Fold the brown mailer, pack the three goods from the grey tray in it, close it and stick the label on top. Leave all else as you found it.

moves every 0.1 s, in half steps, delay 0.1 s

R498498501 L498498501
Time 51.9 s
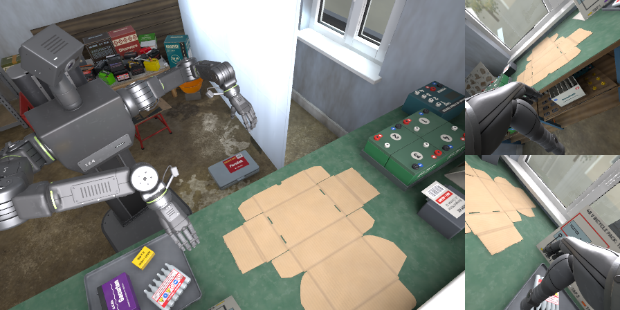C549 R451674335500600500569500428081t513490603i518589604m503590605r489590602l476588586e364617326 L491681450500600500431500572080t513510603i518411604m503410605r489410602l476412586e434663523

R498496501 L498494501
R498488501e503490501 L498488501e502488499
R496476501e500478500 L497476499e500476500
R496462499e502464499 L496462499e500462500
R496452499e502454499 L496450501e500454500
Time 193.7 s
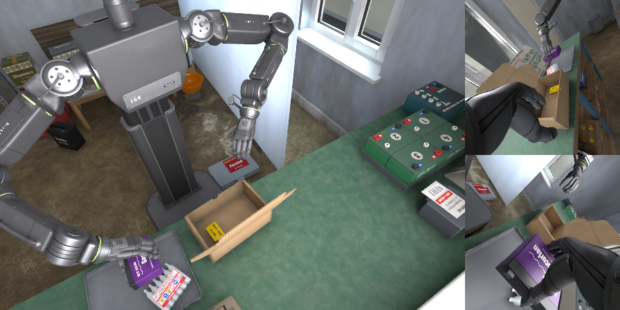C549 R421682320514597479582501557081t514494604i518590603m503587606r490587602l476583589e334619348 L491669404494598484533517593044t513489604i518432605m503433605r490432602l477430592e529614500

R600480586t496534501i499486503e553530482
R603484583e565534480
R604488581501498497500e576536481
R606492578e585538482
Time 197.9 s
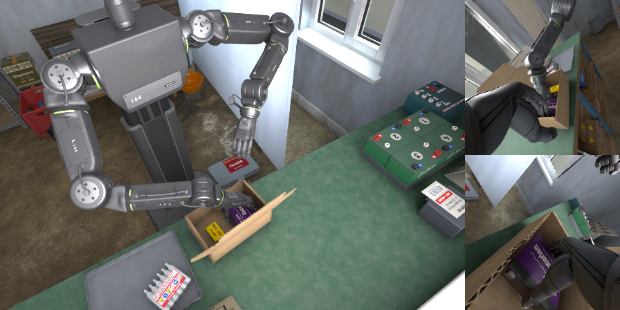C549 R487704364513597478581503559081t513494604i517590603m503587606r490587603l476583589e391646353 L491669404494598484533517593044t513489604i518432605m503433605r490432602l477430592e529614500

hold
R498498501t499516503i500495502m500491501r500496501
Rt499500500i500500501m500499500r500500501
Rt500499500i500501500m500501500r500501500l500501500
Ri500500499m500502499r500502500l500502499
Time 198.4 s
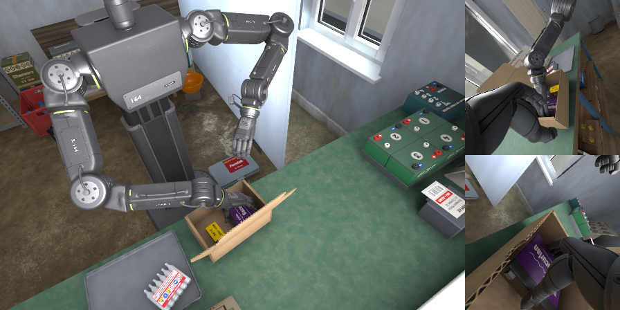C549 R487704364513597478581502559081t513490604i518593602m503588606r490588603l476583588e391646353 L491669404494598484533517593044t513489604i518432605m503433605r490432602l477430592e529614500

Rt500501500i500501498m500502499r500502499
R496500501t500499500i500502498m500503499r500503499l500503498
Ri500503498
Ri500501500m500502499r500503499l500502499
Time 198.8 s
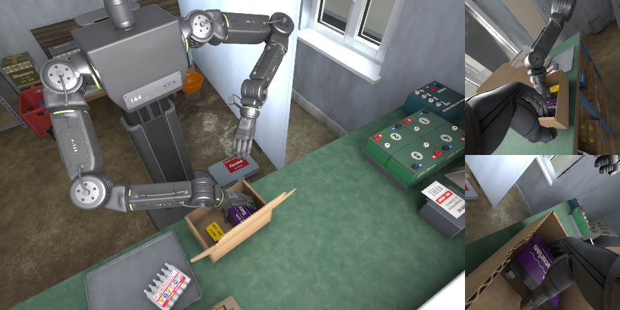C549 R487704364514597478581502559081t513490603i518594600m503591605r490590602l476584588e391646353 L491669404494598484533517593044t513489604i518432605m503433605r490432602l477430592e529614500

Rt500496498r500502499l500507496
Ri500499501r500502499
R498492501501500497500i500498502m500501500r500501499l500505496
R496480499i500498502
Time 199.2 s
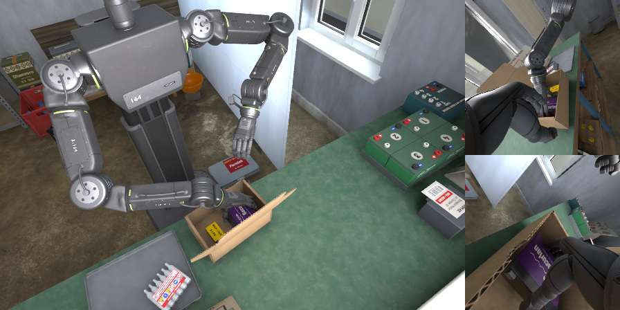C549 R487704364514597478581502559081t513486602i518595601m503592604r490593601l477590584e391647353 L491669404494598484533517593044t513489604i518432605m503433605r490432602l477430592e529614500

R496464499501500497500l500501499
R496446501
R498428501
R498416501l499501499
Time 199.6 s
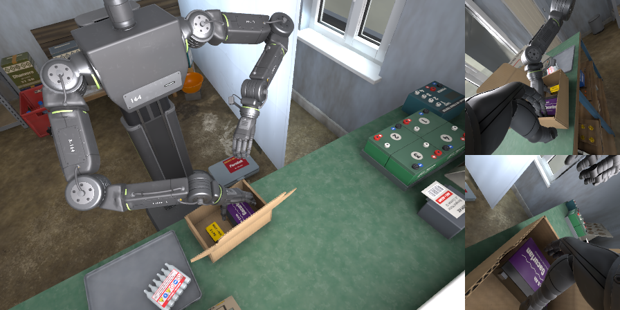C549 R487697364515597479581500559081t513486601i518593602m503593604r490593600l477589585e390645351 L491669404494598484533517593044t513489604i518432605m503433605r490432602l477430592e529614500

R498428501
R498456501
Rl500502499
hold
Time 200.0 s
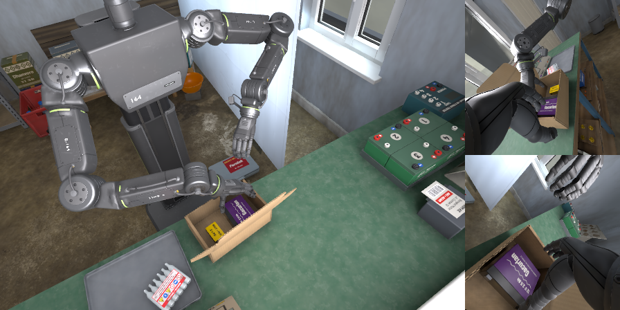C549 R487686364515597479581501559081t513486601i518593602m503593604r490593600l477587586e389641348 L491669404494598484533517593044t513489604i518432605m503433605r490432602l477430592e529614500

hold
R472478485499498498500t500498498i500502498m500502498r500503499l499505496
R444460467499496498500t500493496i500508495m500508495r500508495l500506495
R413464449500496500500t501488493i500513491m500513491r500510493l498513489
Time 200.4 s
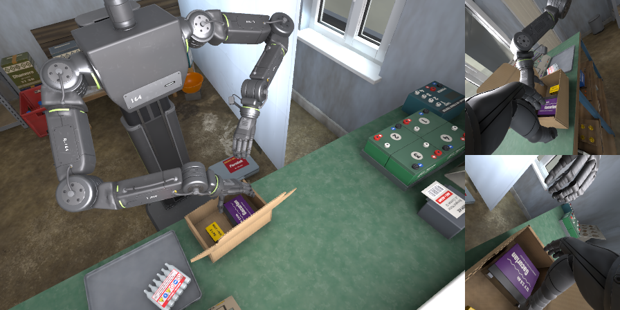C549 R484684363516596479580500560081t513484600i518594602m503594603r490595600l477591584e388641347 L491669404494598484533518593044t513489604i518432605m503433605r490432602l477430592e529614500

R398480440500494500500t498489494i500512492m500512492r500511491
R390492434501494502500t498493495r500508494
R389494432501492502500t500497497
R387496432501492502500t500499498l500502497
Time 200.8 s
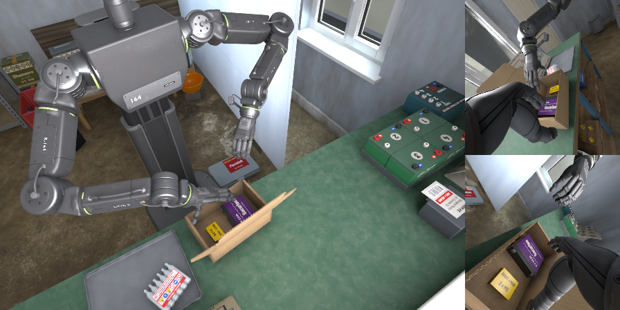C549 R467680352517596479578500562081t511472593i518607593m503608594r490607591l475601574e371635343 L491669404494598484533518593044t513489604i518432605m503433605r490432602l477430592e529614500

R388496434502492499500t501499498
R390496429500492500500
R393498426500492500500
R405504416501488502500
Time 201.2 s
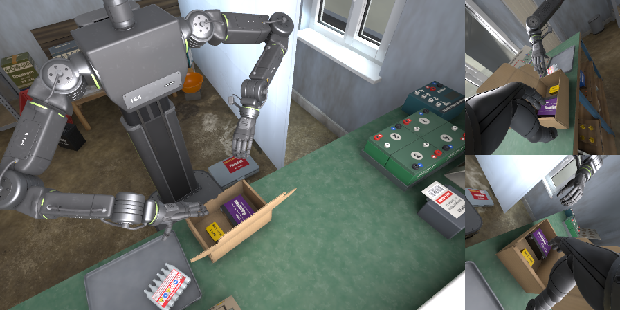C549 R447680340518596480575500567081t513471591i518607593m503608594r490608590l475601574e353629343 L491669404494598484533518593044t513489604i518432605m503433605r490432602l477430592e529614500

R420512403501484502500
R447520391501480502500
R473530385500478500500
R492550398500478500500e574522483
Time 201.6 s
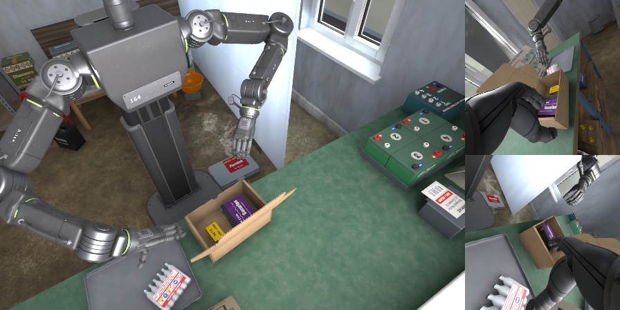C549 R434682322520597483567500574081t513471591i518607593m503608594r490608590l475601574e346625344 L491669404494598484533517593044t513489604i518432605m503433605r490432602l477430592e529614500

R501566422498482501500e581526485
R503552455
R500526481496496501500
hold
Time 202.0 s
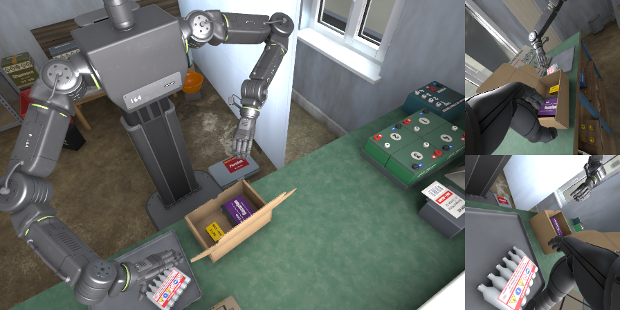C549 R434692308522597485560499580081t513471591i518607593m503608594r490608590l475602574e359630341 L491669404494598484533517593044t513489604i518432605m503433605r490432602l477430592e529614500

hold
hold
hold
hold
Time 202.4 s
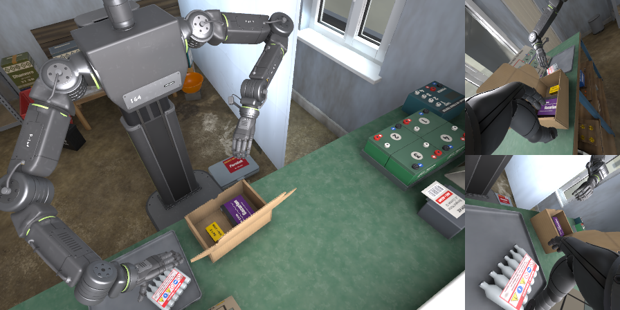C549 R434692308521596484559500580081t513471591i518607593m503608594r490608590l475602574e359630341 L491669404494598484533517593044t513489604i518432605m503433605r490432602l477430592e529614500

hold
R500528500
R497558499
R498568501
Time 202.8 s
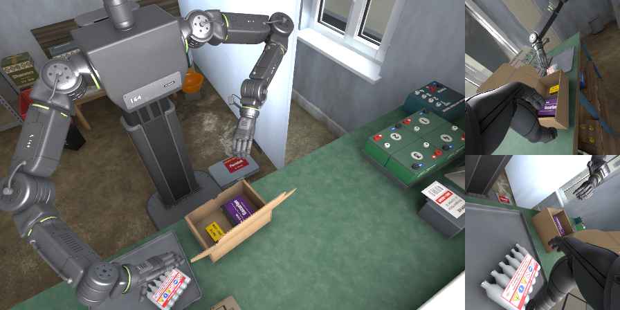C549 R434695308521596484559500580081t513471591i518607593m503608594r490608590l475602574e360630341 L491669404494598484533517593044t513489604i518432605m503433605r490432602l477430592e529614500

R500558500
R501550502
R499544503
R499530503
